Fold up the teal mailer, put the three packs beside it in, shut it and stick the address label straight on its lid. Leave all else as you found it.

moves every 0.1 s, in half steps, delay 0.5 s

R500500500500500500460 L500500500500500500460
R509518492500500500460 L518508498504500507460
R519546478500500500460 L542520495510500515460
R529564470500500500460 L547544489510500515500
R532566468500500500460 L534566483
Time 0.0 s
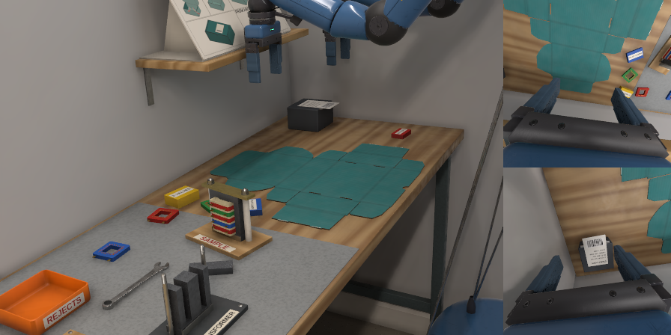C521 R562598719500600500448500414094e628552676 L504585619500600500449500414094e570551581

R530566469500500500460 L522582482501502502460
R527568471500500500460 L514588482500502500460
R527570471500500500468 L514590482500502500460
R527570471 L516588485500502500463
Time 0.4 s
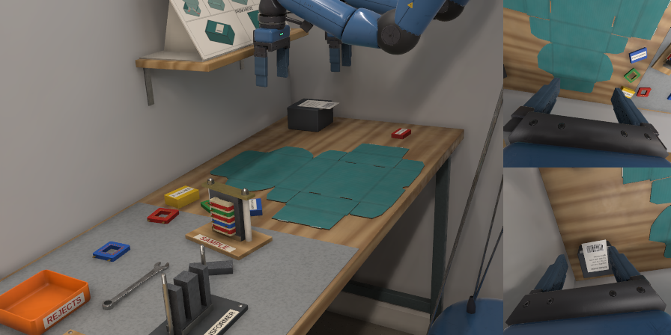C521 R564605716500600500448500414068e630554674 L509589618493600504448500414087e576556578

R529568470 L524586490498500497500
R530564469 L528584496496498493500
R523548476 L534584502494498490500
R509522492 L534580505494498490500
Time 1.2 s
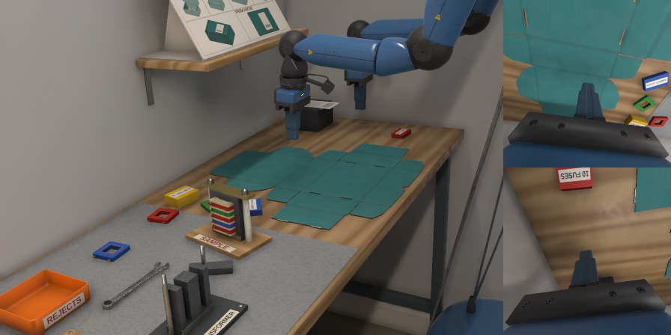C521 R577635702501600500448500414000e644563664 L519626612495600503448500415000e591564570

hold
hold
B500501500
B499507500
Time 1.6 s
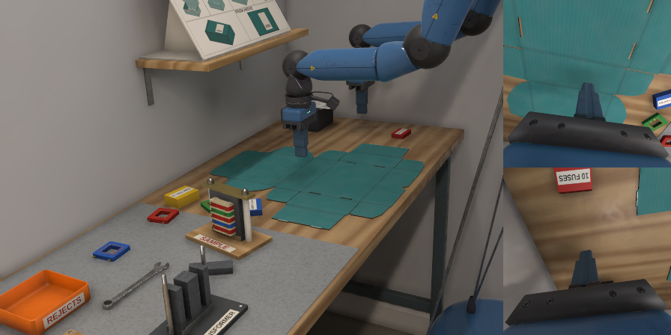C521 R577637702500600500448500414000e645563663 L524636613500600500449500414000e590563571

B498518500
L498500497 B498530500
B497540500
B496547500
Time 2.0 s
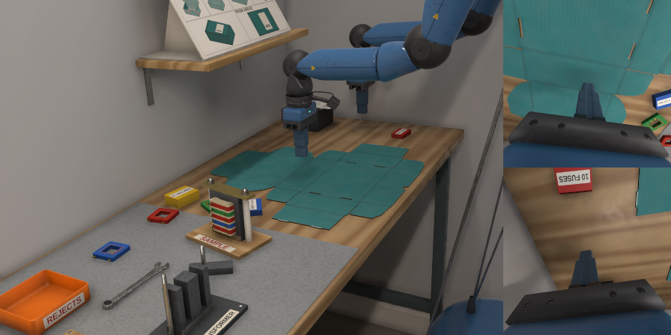C521 R577636702500600500448500414000e645563663 L524636613500600500449500414000e590563571

B496551499
B496551499
B496547499
B496541500
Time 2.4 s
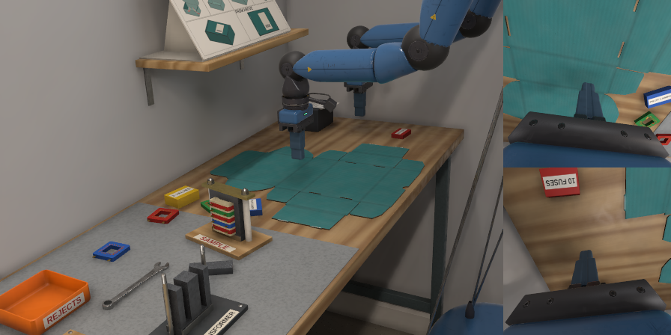C521 R574637695500600499448499414000e642563656 L520636606500600499449499414000e587563565

B497532500
B498522500
B499511500
hold
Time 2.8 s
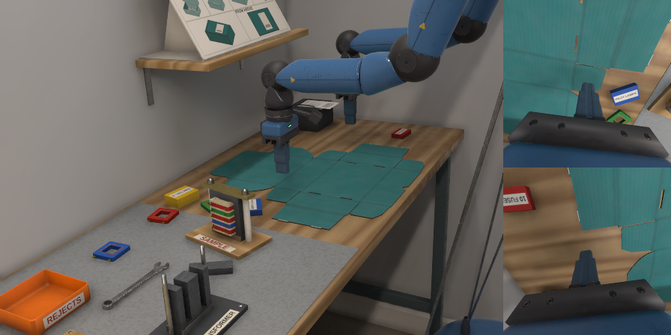C521 R563636673500600500448500414000e632563637 L509636584500600500449500414000e577563546

hold
hold
hold
hold
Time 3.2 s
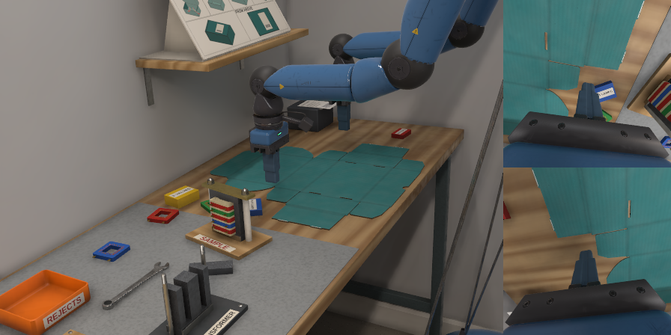C521 R557636662501600500448501414000e626563623 L504636573500600500449501414000e571563532

hold
hold
hold
hold
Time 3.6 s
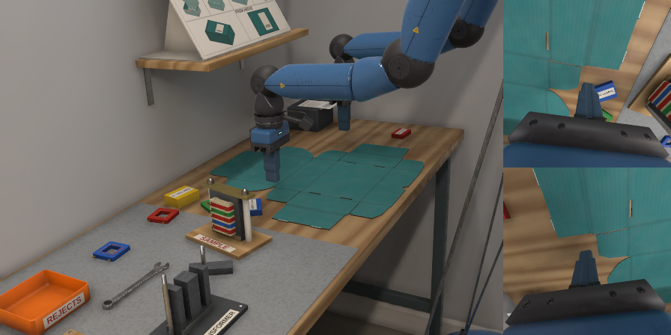C521 R558637663500600500448500414000e625563623 L504636574500600500449500414000e570563532

R500532500 L502532503
R497562499 L502562503
R495560496 L500560504
R495544496 L499544503
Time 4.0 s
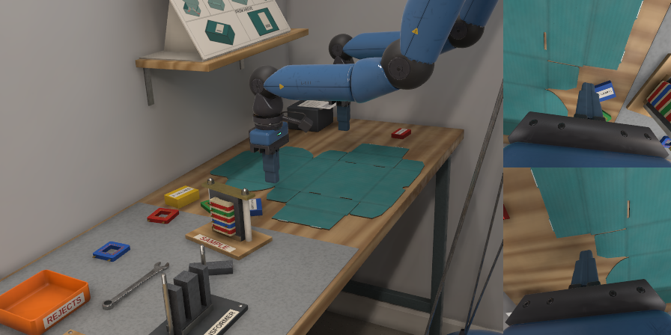C521 R557636662500600500448500414000e625563623 L504636573500600500449500414000e570563531

R498534497 L501536502
R502526499 L501526502
R502514499 L503512501
hold
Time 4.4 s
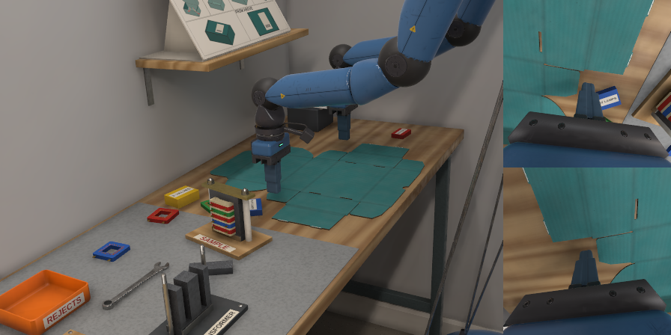C521 R557645662500600500448500414000e624562624 L504645574500600500449500414000e569562533

hold
hold
R497506492 L503504508
R491506486 L505506516
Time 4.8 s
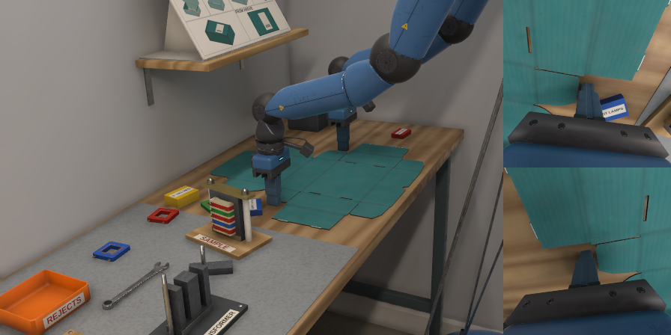C521 R557652661500600500448500414000e620561625 L504652574500600500449500414000e566561535

R490506485 L506506517
R493504488 L505504511
hold
R496502493 L502500506
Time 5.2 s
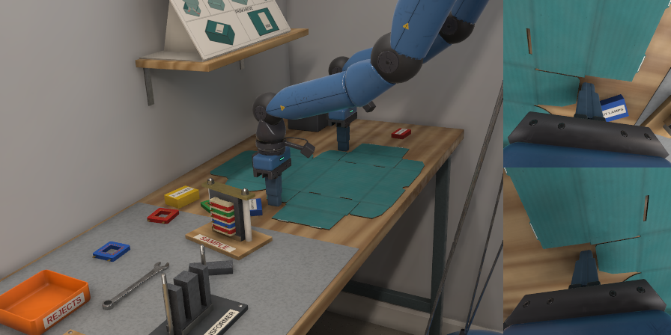C521 R557652661500600500448500414000e620560625 L504652574500600500449500414000e566561535

R496494493 L502492506
R496484493 L502482506
R495470492 L504470510
R494462487 L507462512
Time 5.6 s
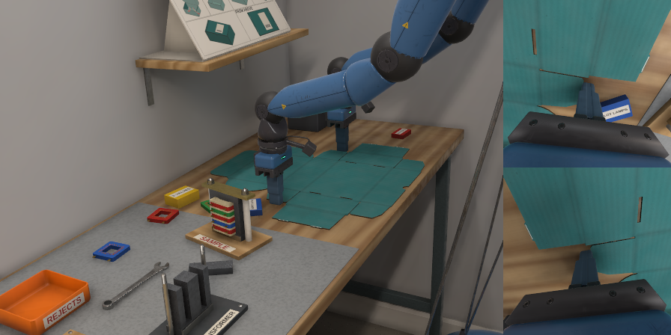C521 R556652660501600501448501414000e619560625 L505652576500600499449499414000e566560536

R489456479 L515456519
R484456470 L518454529
R477462460 L523464537
R475476452 L529476546
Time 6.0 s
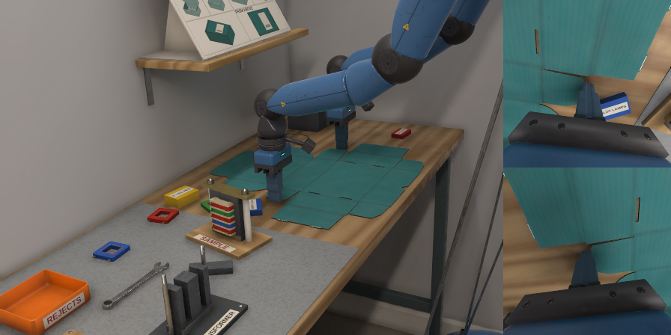C521 R555649660501600501448501414000e620561624 L505649576500600499449499414000e567561535

R470494445 L531494553
R466502446497500502500 L530502555503500498500
R468506449486500509500 L528506551513500494500
R472512452476500515500 L528512548523500488500
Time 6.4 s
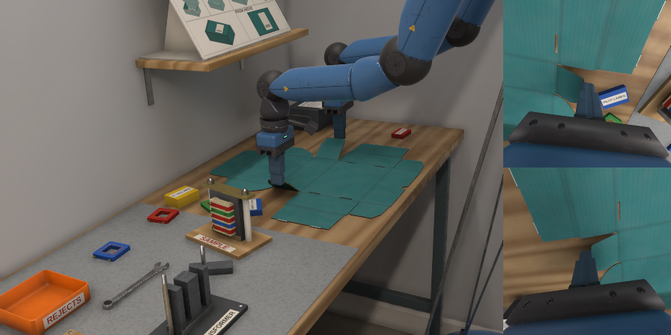C521 R553639656501600501448501415000e622562622 L507639580499600499449499414000e570562534

R476524454473500517500 L528524544528500485500
R475536457473500517500 L527536542530500484500
R480546465475500516500 L520546535527500483500
R485548476476500515500 L513548525522500486500
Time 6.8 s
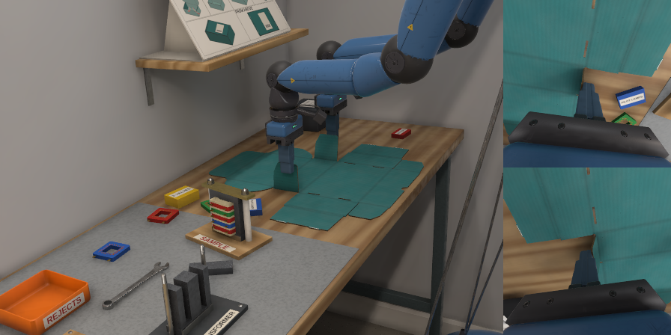C521 R546638645499600499448499414000e621562619 L514638591501600501449501414000e571562538

R493532488 L506530513515500493500
R497504499 L501504502504500500500
R509474511510498494500 L496474486490500506500
R522448531522498486500 L484450467477500512500
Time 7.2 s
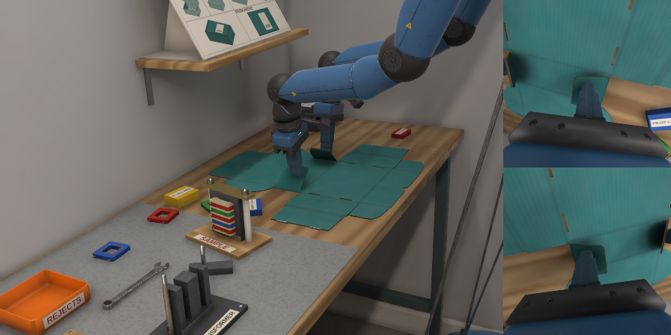C521 R541644635487597479450476417000e619561620 L520644600513597521450525417000e570561538

R541456554525500484500 L473456439474500514500
R562478565524502485500 L473478413474500514500
R584494544519500488500 L501494405481500512500
R598502514512500493500 L535502409488500507500
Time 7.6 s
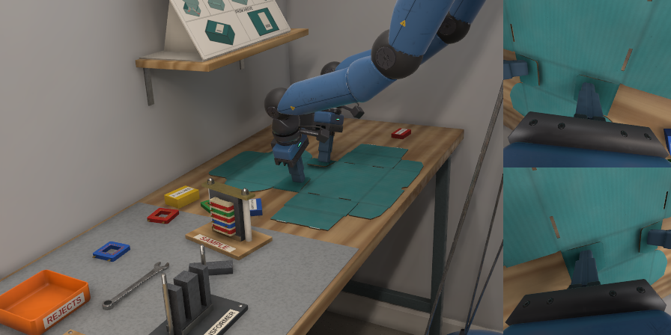C521 R540648633483595472451468419000e617560622 L521648602516595528451532419000e567560539

R603504491508500495500 L558506412492500505500
R604504481507500496500 L567504415493500504500
R605508479505500497500 L569506418495500503500
R602508478505500497500 L569508421494500502500
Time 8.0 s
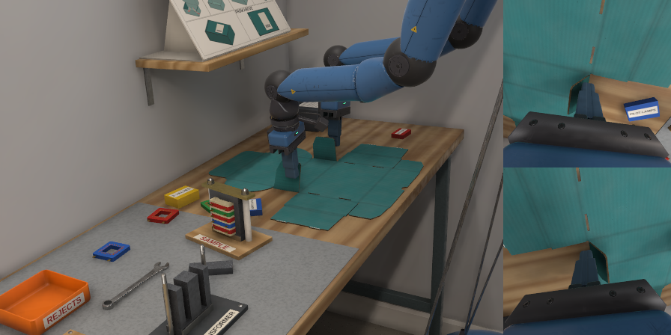C521 R550641644493599489449487415000e623563620 L516641588506599511449512415000e572563535

R600508479507500496500 L567510422494500502500
R599512480507500496500 L565512423495500503500
R584528480 L559526437495500503500
R563542479503500498500 L547542454
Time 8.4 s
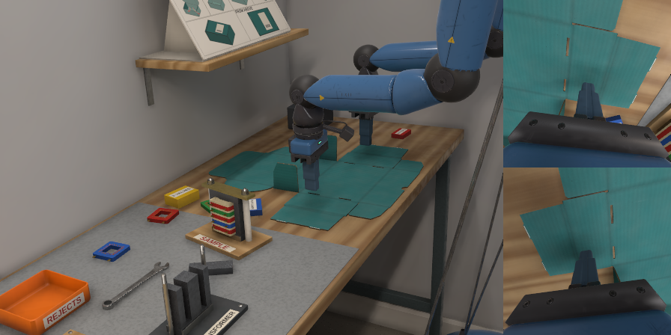C521 R573642642497600495449494414000e642568612 L528642569502600505448506415000e588568521

R533540489 L526542477497500499500
R510530496 L507530493
R498516501 L498516501498500501500
hold
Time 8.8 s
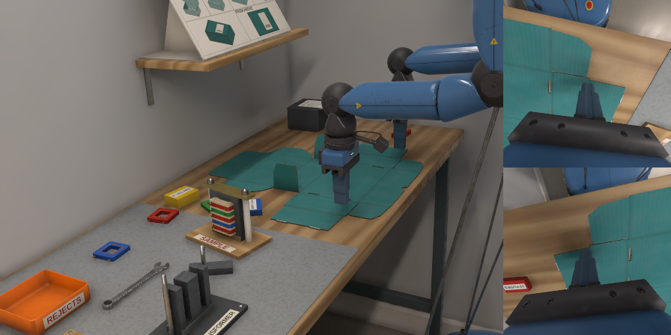C521 R594645637499600499449499414000e662568602 L543644552500600502448502414000e606568509

hold
R487508491 L500506507
R481508481 L500506512
R481508481 L501506513
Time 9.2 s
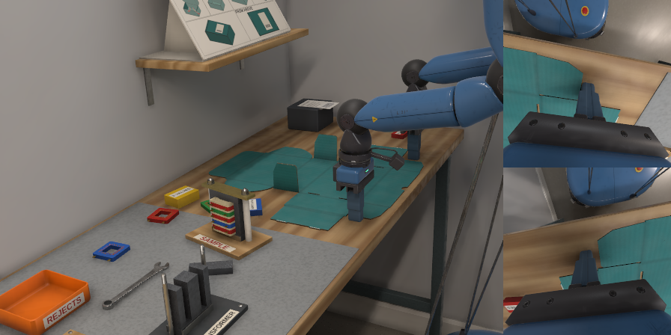C521 R601652635500600500449500414000e667567599 L548652548500600500448500414000e611567506

R485506488 L500504512
hold
R491504494 L500502507
R491496494 L499494506
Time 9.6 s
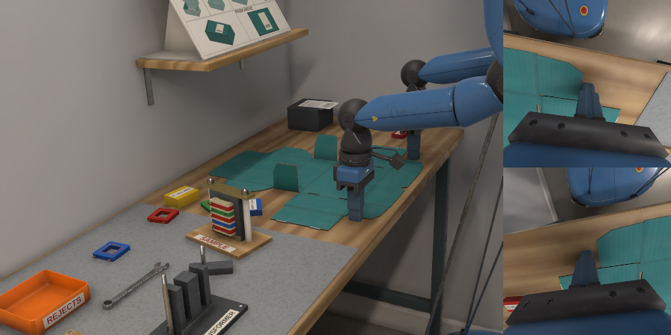C521 R600651634500600501448501414000e667567599 L548652548500600499448499414000e610567506

R491486494 L500482507
R491472494 L502470511
R493462488 L507462512
R489456479 L515456519
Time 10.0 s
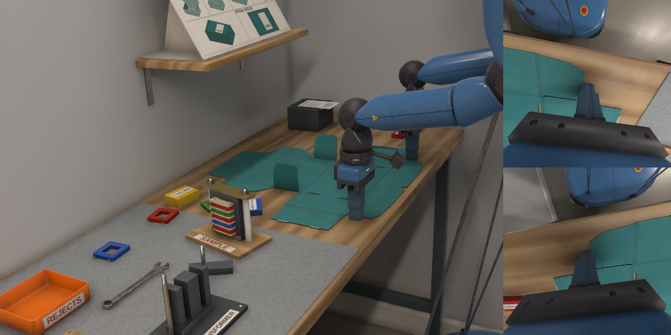C521 R599651633501600501449501414000e667568600 L548652549499600499448499414000e610568505

R484454470 L518456529
R477462460 L523464540503500498500
R472476452 L527476547
R468492445 L532492555
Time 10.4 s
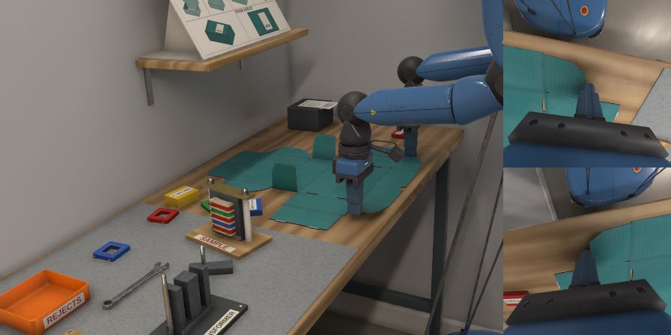C521 R598648632501600501449501414000e668568600 L548647549499600499449498414000e611567505

R464502447495500503500 L529500557503500498500
R468506449486500509500 L528504551514500491500
R473510453478500514500 L527512547524500485500
R474524455472500515500 L529524546528500485500
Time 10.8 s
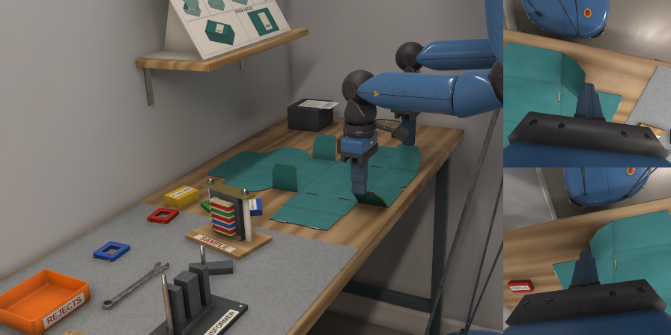C521 R595638626501600501448502414000e669567601 L552638555499600499449498414000e611567503

R475538457470500516500 L528536544528500485500
R479548463473500517500 L520548535528500485500
R485548476478500514500 L512548526525500487500
R493530488486500509500 L506530513514500491500
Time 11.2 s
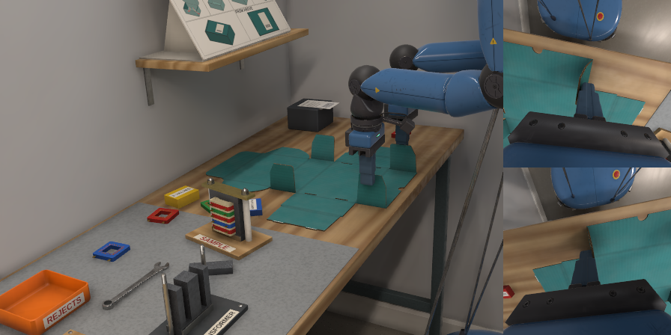C521 R588639615497600495449494414000e668568604 L558638567504600506449507414000e607568503

R499504498497500502500 L501504502503500498500
R499504498500500500510 L500500500498500501500
R500502500500500500505
hold
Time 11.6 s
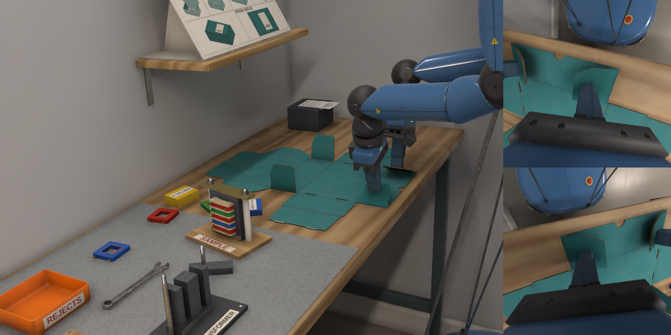C521 R583647607485596475451470418000e666568604 L564647575515595526451530418000e607568504

hold
hold
hold
hold
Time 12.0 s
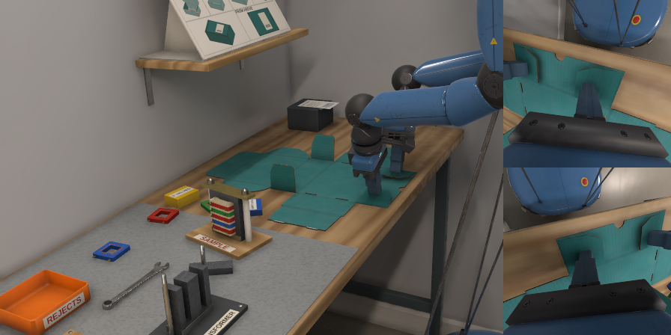C521 R582649606484595472451468419000e665568604 L564649576517594528452533419000e607568505

hold
R502474515510500494500 L487472482490500506500
R508446531519498488500 L473448465480498513500
R517440549525498487500 L469458444476498515500
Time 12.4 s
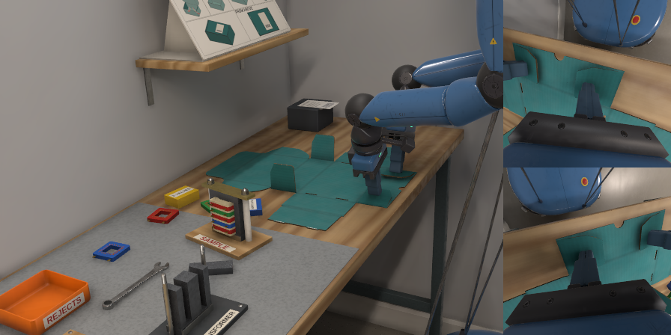C521 R582649606483595472451468419000e665568603 L564649576517594528452533419000e607568505

R521448560527496487500 L476480425476500515500
R506454543525488494500 L507494425479500511500
R487458517519476504500 L540500437482500509500
R473464503518470510500 L561504466485500510500
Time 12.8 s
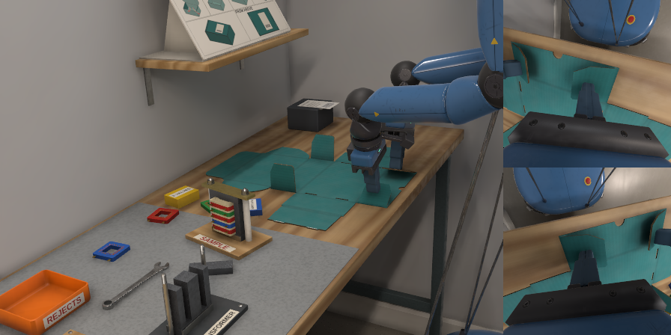C521 R583645608486596477451473417000e666568604 L562645573514596523451527417000e607568504

R464472495516470511500 L565506494486500509500
R448492488509468504500 L541506505492500505500
R434514482504466495500 L514504503
R428528479501466490500
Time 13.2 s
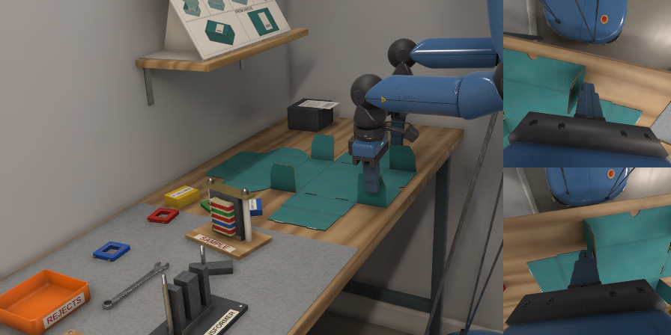C521 R585634618493600494456491411000e666568603 L561641559505600508450509414000e612567500

R431536480501464490500
R444550483501464490500
R460560490501466490540
R472560494500470493540
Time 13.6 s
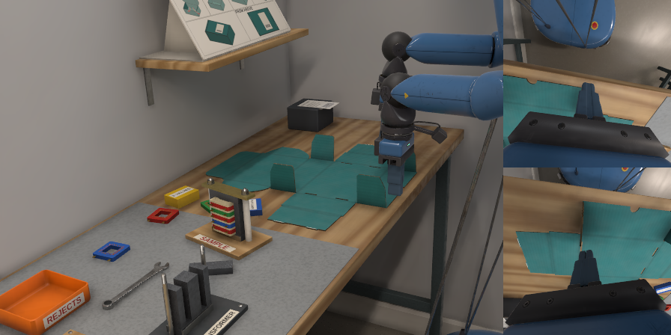C521 R575630616489599501479499402000e663568605 L572642556499600500449499414000e612564490

R482552497500476496540
R492530498501488497540
R497508499500496500540
R500498500501500502540
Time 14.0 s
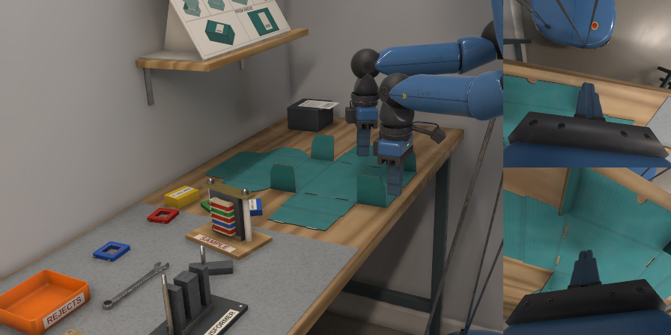C521 R561640613497600500506500400000e644568607 L571642557499600500449499414000e612564490

R501498502500502500540
R500500500500500500537
R500500500
hold
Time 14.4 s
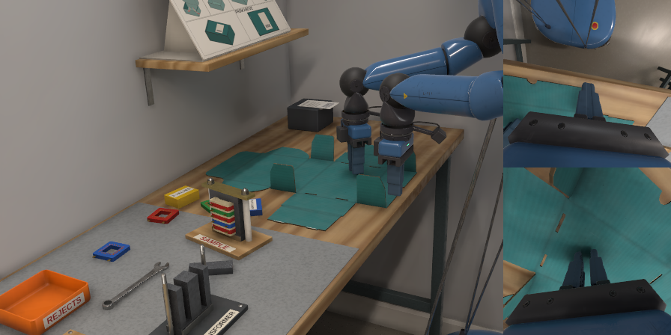C521 R558649612501600500520500402023e634567608 L571642557499600500449500414000e612564490

hold
R500508500 L495498503
R500516500 L491498508
R498520501 L491498508
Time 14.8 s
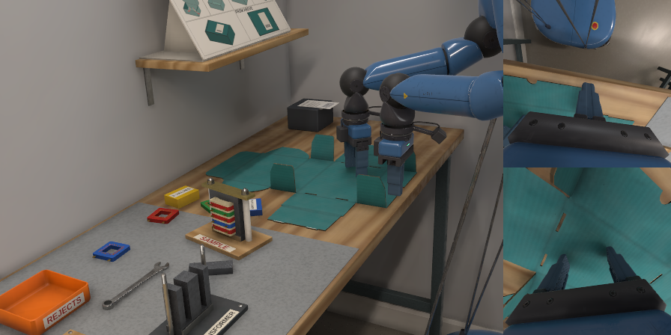C521 R558649612500600500520500402075e634567608 L571642557499600500449500414000e612564490

R498520501 L490498506
R500522500500502500500 L484488508
L475474513
L463466521
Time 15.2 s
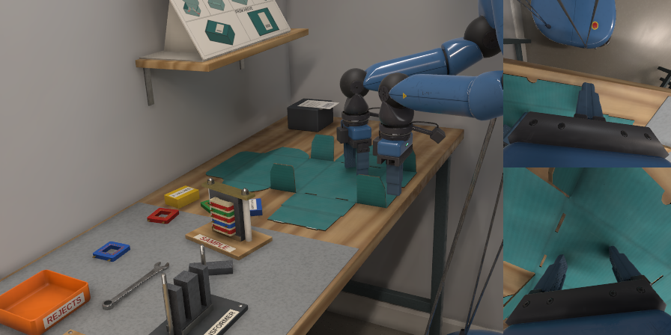C521 R558650612500600500520500402077e634567608 L570642557499600500449500414000e612565491

L455464526
R503522501500500500500 L447468531
L438478537500500500500
L431492541
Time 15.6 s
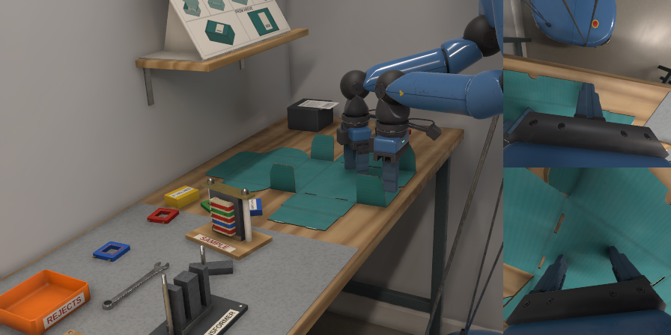C521 R558651612500600500520500402077e633566608 L568640559499600500449499414000e611565493

L431506541
L437524535
L447534529
L464534518
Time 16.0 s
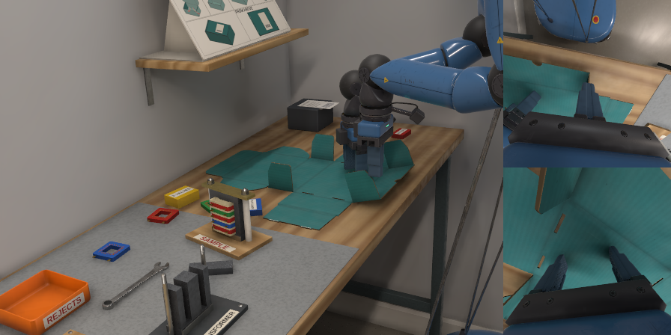C521 R558651612500600500519500402077e632566608 L560632564500600500449500414000e608567500

R503522501 L481528507500500500500
L504492495505500508500
L512458493511500517500
L476456518511500517500
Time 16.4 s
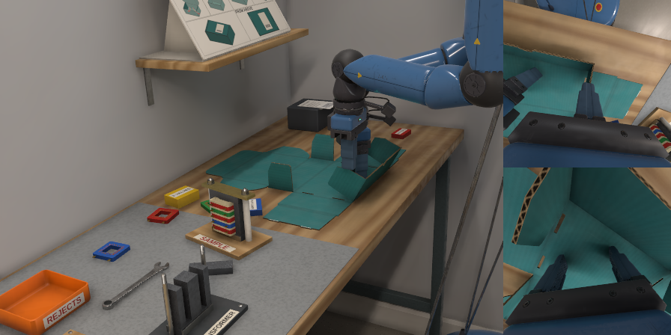C521 R558651612500600500519500402077e633566608 L546631572499600500449500414000e600569511

L436478541506502510500
L412496551503500508500
L407504554503500508500
L408506553503500505500
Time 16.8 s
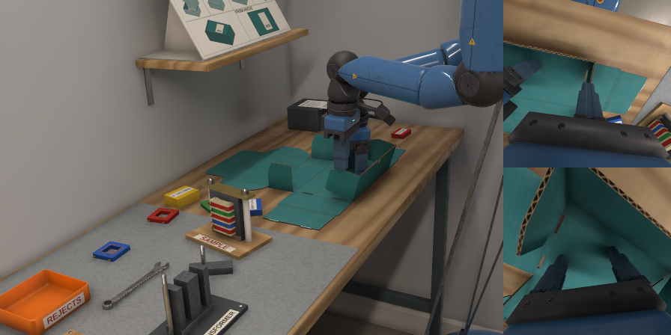C521 R558651612500600500519500402077e633567608 L544630573494600503449500414000e599569513

L410506552503500505500
L410506552504500507500
L412510551504500507500
L418526547501500502500
